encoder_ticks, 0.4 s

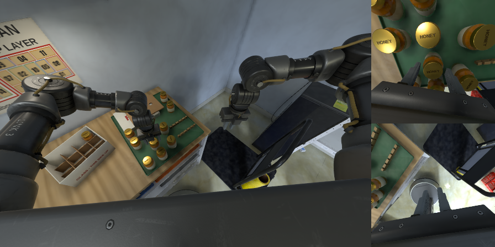R joints 98 37 -107 122 -76 -1 -6, 441 -240 221, 0 0 -100, 0 -100 0, 22. L joints 83 20 -113 103 -67 -12 6, 461 152 93, 0 0 -100, 25 -97 0, 62. Torso joints 822. Base. Head -5 55. Camera 122 -6 727, 57 -5 -82, -8 -100 0
3161,2465,832,3435,1181,2039,1979,22,2995,2276,767,3215,1286,1916,2116,62,822,0,0,2048,1995,2673

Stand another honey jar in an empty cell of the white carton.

3161,2465,832,3435,1181,2039,1979,22,2995,2276,767,3214,1287,1915,2115,34,822,0,0,2048,1995,2673
